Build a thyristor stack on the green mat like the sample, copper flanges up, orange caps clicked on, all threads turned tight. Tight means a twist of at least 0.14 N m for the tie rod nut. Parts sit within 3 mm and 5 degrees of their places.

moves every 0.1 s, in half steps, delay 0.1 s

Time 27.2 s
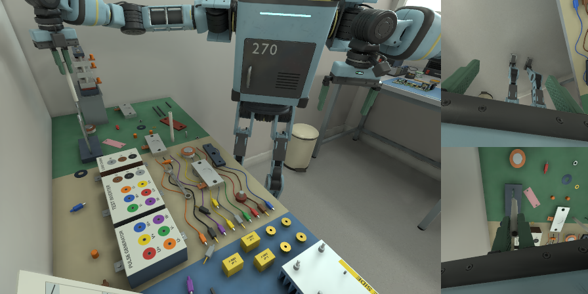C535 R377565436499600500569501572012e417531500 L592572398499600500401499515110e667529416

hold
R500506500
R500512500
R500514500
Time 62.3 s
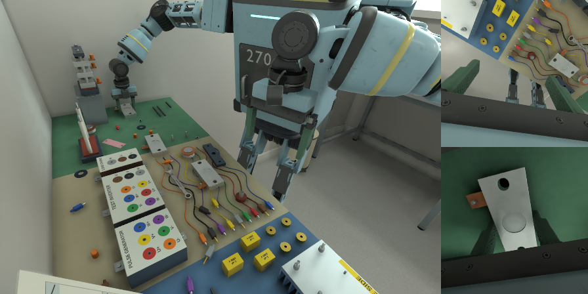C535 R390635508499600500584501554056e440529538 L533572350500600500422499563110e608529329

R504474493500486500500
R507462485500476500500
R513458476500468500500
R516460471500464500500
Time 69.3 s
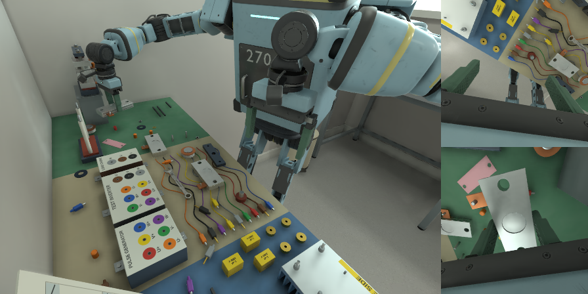C535 R397608463504600499423503564056e437541529 L533572350500600500422499563110e608529329

R494476470500464502500
R496476471500464502500
R495476468500464502500
R495478468500464502500
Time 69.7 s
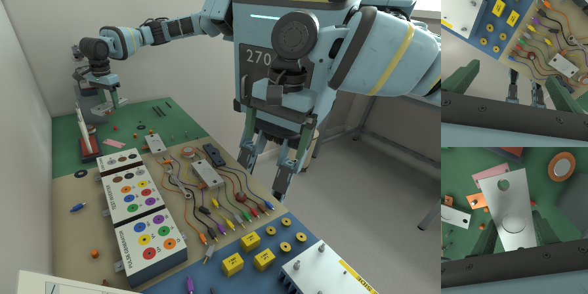C535 R396603457502600500408502540056e435545523 L533572350500600500422500563110e608529329

R495476468500464502500
R496476469500464502500
R495476468500464502500
R494476470498464500500
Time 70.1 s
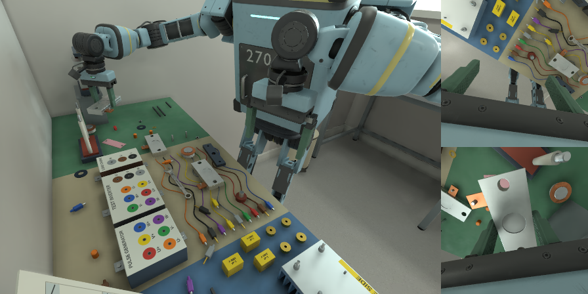C535 R395599450501600501401500513056e433547517 L533572350500600500422499563110e608529329

R495474468498462500500
R495476468500464502500
R496476469500464502500
R496476469498464502500
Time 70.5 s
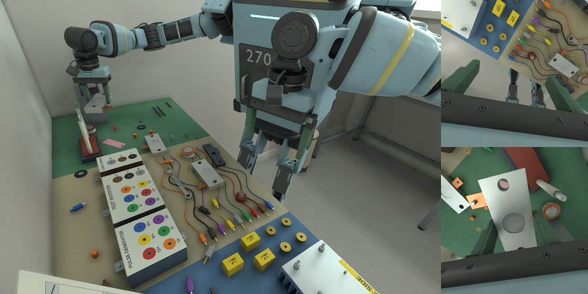C535 R394594443500600500401500485056e431548510 L533572350500600500422500563110e608529329

R494474470498464502500
R494476470500464500500
R496478472500466500500
R497482477498474502500
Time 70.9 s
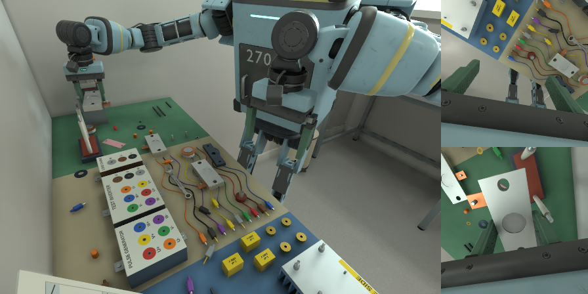C535 R392589436499600499409499458056e430548504 L533572350500600500422500563110e608529329

R499486485498484502500
R500492492500492500500
hold
R500498500
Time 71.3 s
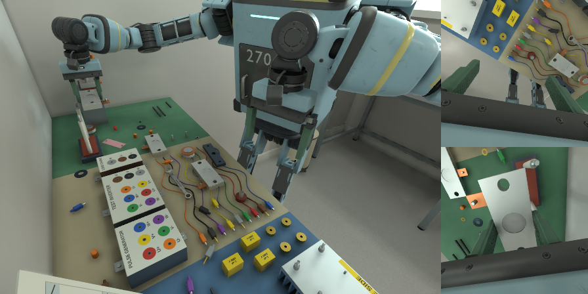C535 R392587433499600499414499448056e429547500 L533572350500600500422499563110e608529329

hold
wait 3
R502498502
hold
hold
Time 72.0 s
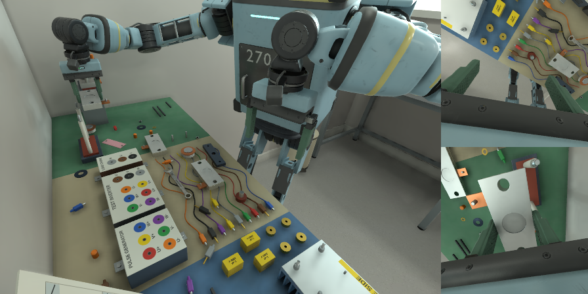C535 R392587434499600499414499448056e429548500 L533572350500600500422499563110e608529328

hold
R488498487
R477500475
R469502465
R469504463
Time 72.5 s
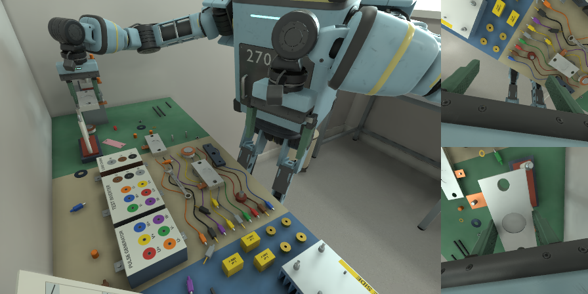C535 R389587431499600499414499448056e429548496 L533572350500600500422499563110e608529329

R474502470
R481502482
R491508492
R498516498
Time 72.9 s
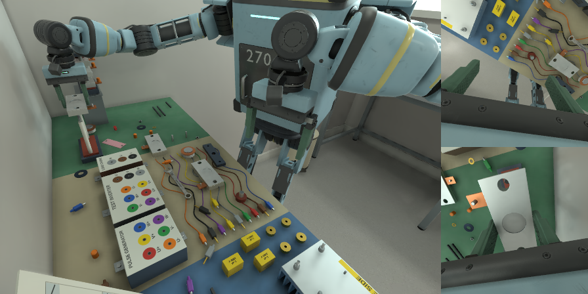C535 R384589425499600499414499448056e429547487 L533572350500600500422499563110e608529328

R502526500e501504504
R502528500
R502520502
R502510500
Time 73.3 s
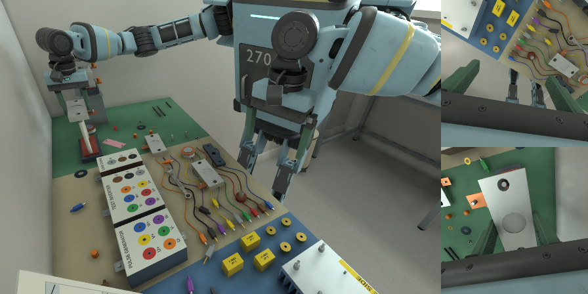C535 R383594424499600499414498448056e429549487 L533572350500600500422499563110e608529329

R500502498
R498500498
R497500497
R497500497
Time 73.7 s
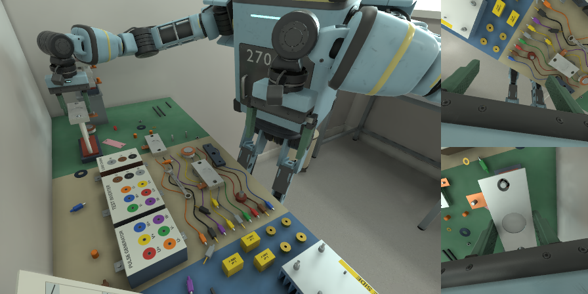C535 R383596424499600499414498448056e429549487 L533572350500600500422499563110e608529329

R498500500
R500498502
R502498502
R502498502
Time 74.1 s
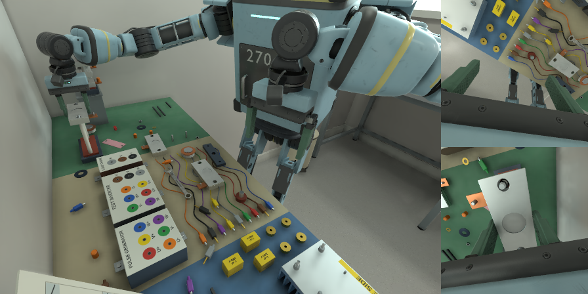C535 R383596424499600499414499448056e429549487 L533572350500600500422499563110e608529329

R502498500
hold
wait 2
R500502500
R500510500500498498500
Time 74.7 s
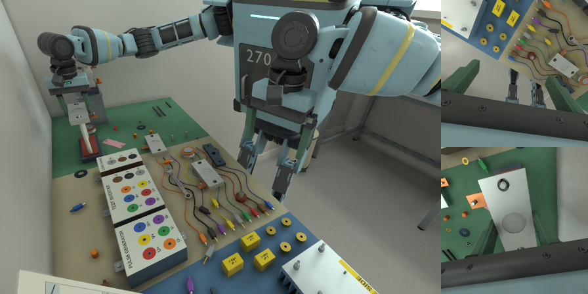C535 R383596424499600499414499448056e429549487 L533572350500600500422499563110e608529329

R500520500
R500526500
R500516500
R500504500
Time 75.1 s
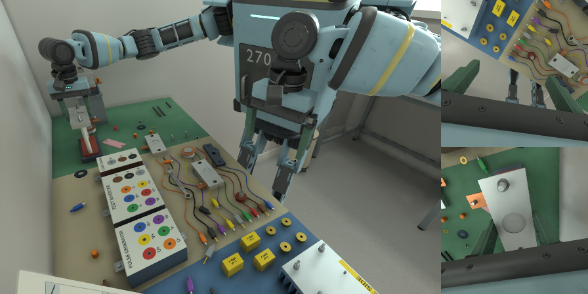C535 R383601424500600499415499448056e430551486 L533572350500600500422499563110e608529329

hold
hold
R502514500
R502532500
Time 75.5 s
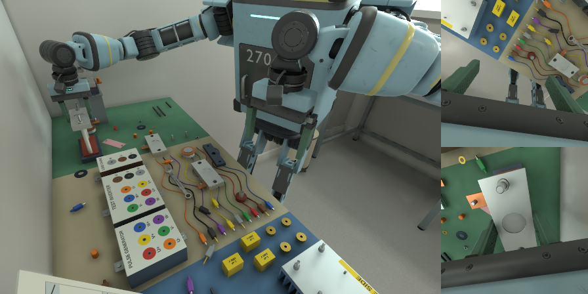C535 R383602424500600499415499448056e430551486 L533572350500600500422499563110e608529329

R500544500
R500550500
R502554500
R500554500
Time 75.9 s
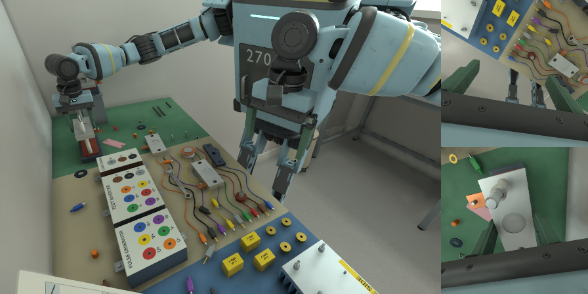C535 R383613424500600499415500448056e431555485 L533572350500600500422499563110e608529329

R500554500
R500550500
R500536500
R502522500
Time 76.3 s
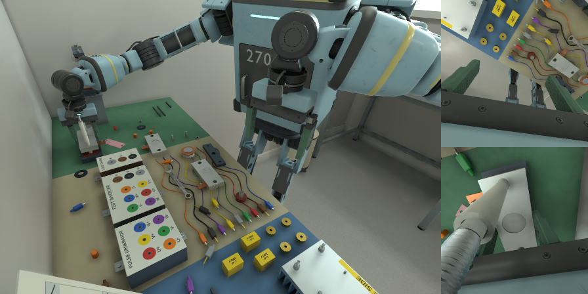C535 R383625424500600499415500448056e433559483 L533572350500600500422499563110e608529329

R500508500
hold
hold
hold
R500502500500500500510
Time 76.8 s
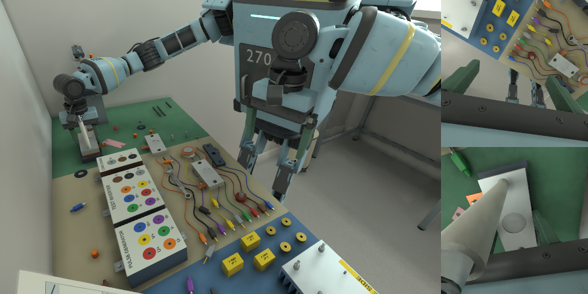C535 R383627424500600499415499448056e434560482 L533572350500600500422499563110e608529329

hold
hold
hold
hold
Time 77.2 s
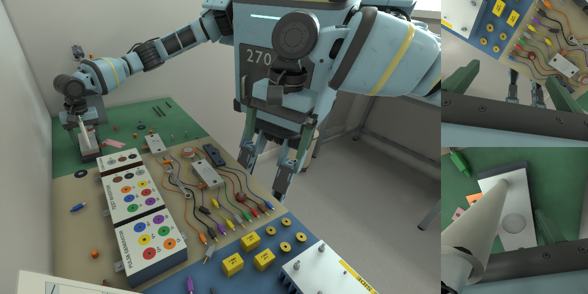C535 R383627424500600499415499448066e434560482 L533572350500600500422499563110e608529329

hold
R502476500
R500452500500502500500
R498438500498510500500
R500436500498518500504
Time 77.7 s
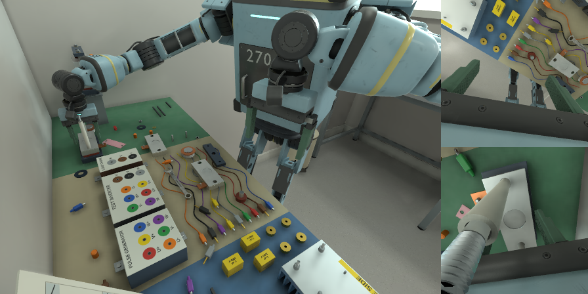C535 R383622424499600499414499448066e433559483 L533572350500600500422499563110e608529329

R500448500500526500500
R500460500500534500500
R500466498498536500500
R498466500498536500500e492484507
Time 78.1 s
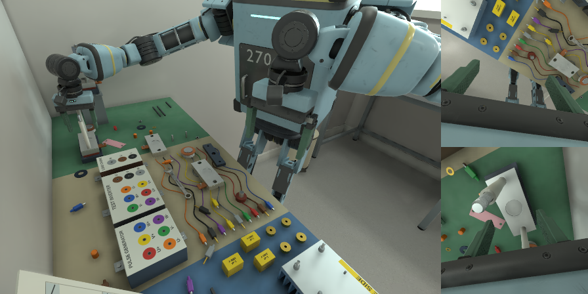C535 R383610424499600498406499466070e432556486 L533572350500600500422499563110e608529329

R498464502498536498500
R497464503498536498500
R496466501498538500500
R493468503500538500500
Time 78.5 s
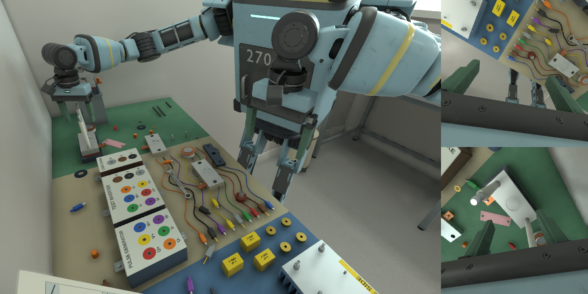C535 R383603425500600497400500493070e430553487 L533572350500600500422499563110e608529328

R489470506500536500500
R486472509498536500500
R479476512498536502500
R475484513498536502500
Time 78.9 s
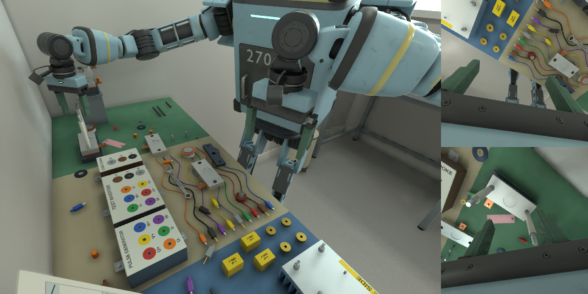C535 R381596426499600496402500521070e430551487 L533572350500600500422499563110e608529328

R472494515500536500500
R472504517500536500500
R472510517498536502500
R472514518498536502500
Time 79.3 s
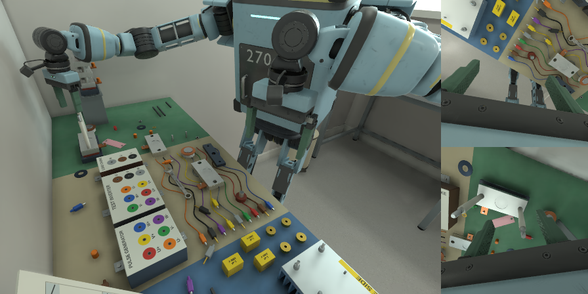C535 R375594429498600495412500547070e429550487 L533572350500600500422499563110e608529328

R475514519500536500500
R477514520500536502500
R477516520500536502500
R480518524500536502500
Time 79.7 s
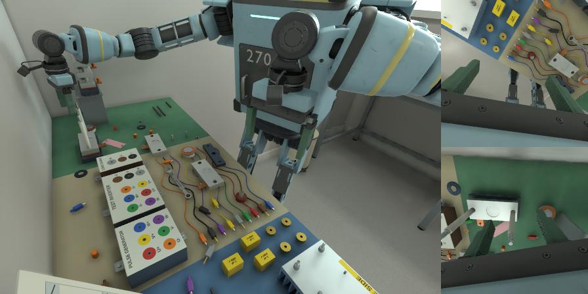C535 R369597433496600495428500570070e430550486 L533572350500600500422499563110e608529328

R484516525498536502500
R486516528498538502500
R489516530500538502500
R493518531500536502500
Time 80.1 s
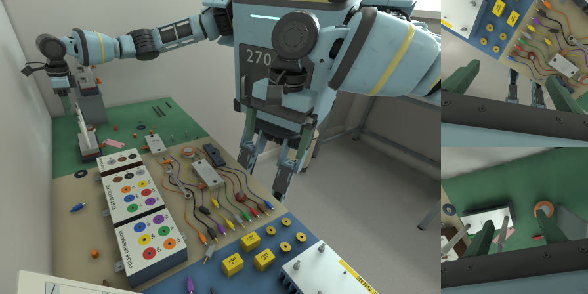C535 R365601439494600495451501587070e430551488 L533572350499600500422499563110e608529328

R496516530500536502500
R500516531500536500500
R502514531500536500500
R503514533500536502500
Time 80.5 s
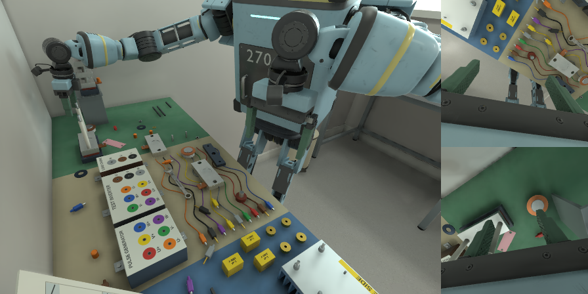C535 R365605446492600497477501597070e431554493 L533572350499600500422499563110e608529328

R504518531500536502500
R504520529500536502500e505504526
R503522525500536502500e504502521
R503522525500536500500e504506517
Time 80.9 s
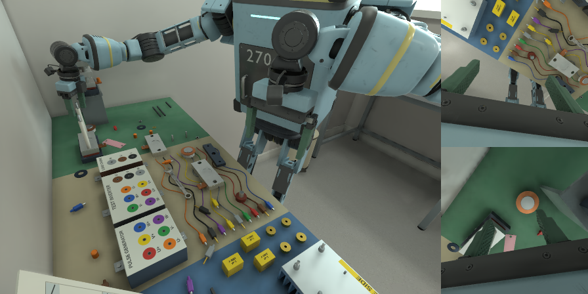C535 R365608452490600499505501600070e432555499 L533572350500600500422499563110e608529329

R503528523500536500500
R502528519502536502500
R501528515502536502500
R502532511500532500500
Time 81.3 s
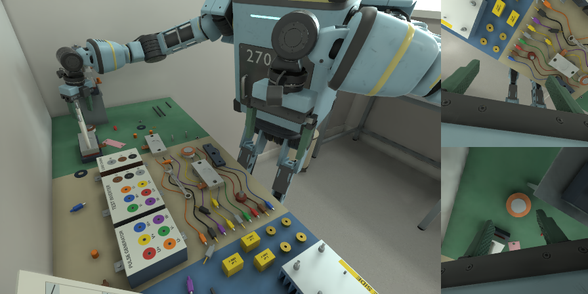C535 R366614457490599502532501595070e433557502 L533572350499600500422499563110e608529328

R501532504500522500500
R502530502
R500520500500502500500
R500508502
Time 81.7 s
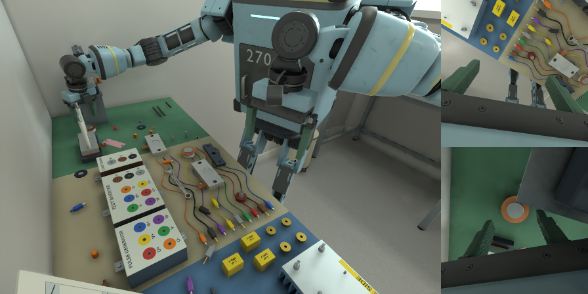C535 R366621459490599504548501588070e434560501 L533572350500600500422499563110e608529329

hold
hold
R500516500
R500534500
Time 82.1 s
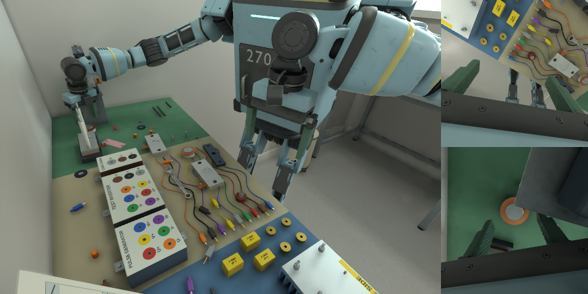C535 R366622459490599504548501588070e434560501 L533572350499600500422499563110e608529329

R500546500
R500544500
R500534500
R500520500
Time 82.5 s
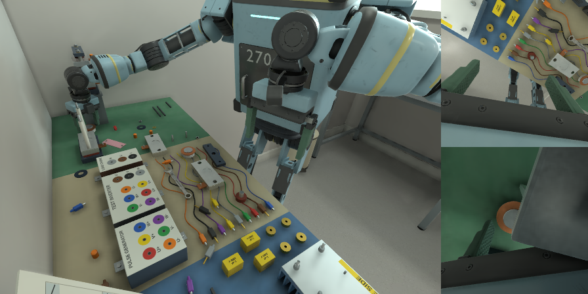C535 R366632459491599504548501588070e435563498 L533572350500600500422499563110e608529328

R500508500
hold
hold
R500500500500500502460
R500500500500500502460
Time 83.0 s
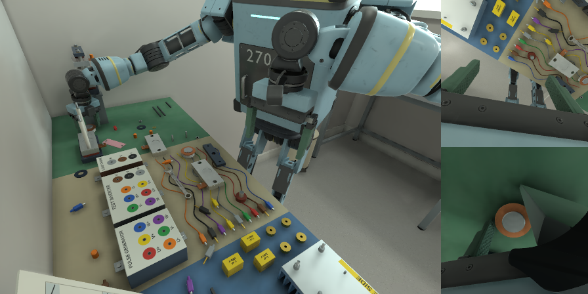C535 R366633459491599504548501588070e436564497 L533572350499600500422499563110e608529329

R500500500500500500460
hold
hold
R500500500500500500460
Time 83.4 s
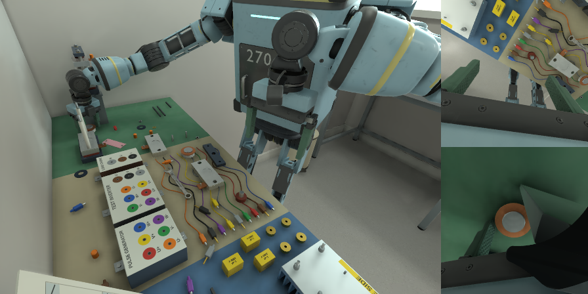C535 R366633459490599504548501588061e436564497 L533572350500600500422499563110e608529329

R500500500500500500490
R500500500500500500490
R500500500500500500490
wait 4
R506482499500504500500
R517462497500508500500
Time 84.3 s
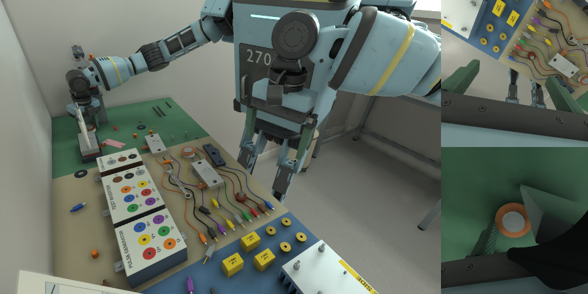C535 R366633459490599504548501588055e436564497 L533572350500600500422499563110e608529329

R542446493500514500500
R568438490500520500500
R583436487500522500500e505486562
R585440483500522498500e506484550
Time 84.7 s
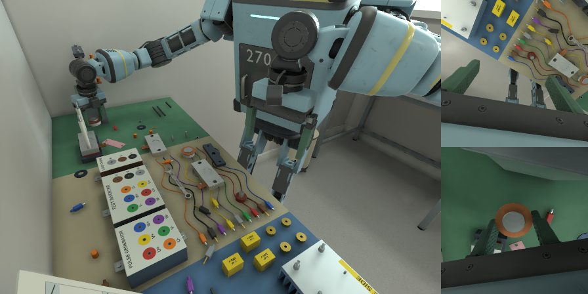C535 R377621457490599505558502581055e437563507 L533572350500600500422499563110e608529329

R582448472500522498500e503492525
R566452459498522498500
R543468444498520498500
R515480432500518500500
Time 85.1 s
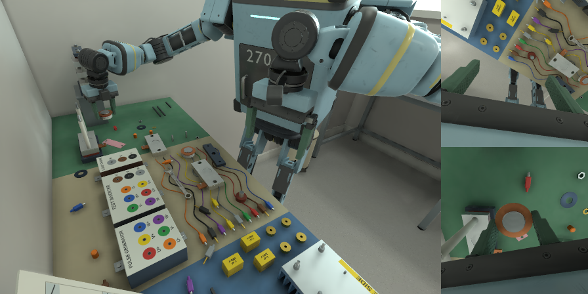C535 R393610450492599506571501571055e438561513 L533572350500600500422499563110e608529328

R487496419500520500500
R464506409500522500500
R460518412500522500500
R463524423500518502500
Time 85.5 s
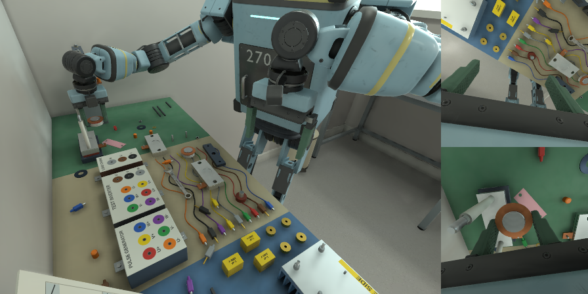C535 R389611432494600507581500559055e436565495 L533572350500600500422500563110e608529328

R476528452500512502500
R486526479500508502500
R495518495
hold
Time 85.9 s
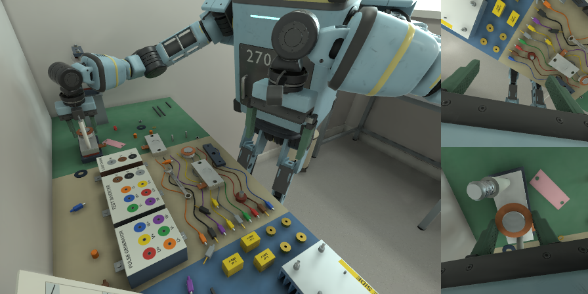C535 R384617423494600508586501551055e437565479 L533572350500600500422499563110e608529328

hold
hold
R500508500
R498518502
R500518500
